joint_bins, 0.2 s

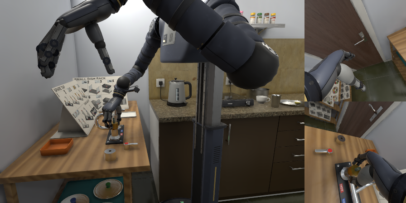R joints 13 46 -59 118 16 -52 32, 369 -113 83, -1 0 -100, 81 59 -1, 41, tips 15 19 124, 24 74 126, 6 74 125, -10 40 66, -21 39 59. L joints 24 51 0 120 50 -97 23, 494 358 376, 0 0 -100, -100 0 0, 96, tips 15 12 123, 21 -106 124, 4 -106 125, -13 -107 122, -28 -104 102. Torso joints 911. Base. Camera 491 762 392, -34 -91 -22, -94 35 -1

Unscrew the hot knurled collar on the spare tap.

99 95 149 132 67 74 190 108 128 128 128 128 128 128 128 128 128 128 128 128 128 128 128 128 128 128 128 128 128 128 255 128 128 128 128 128 128 128 128 128 128 128 128 128 128 128 128 128 128 128
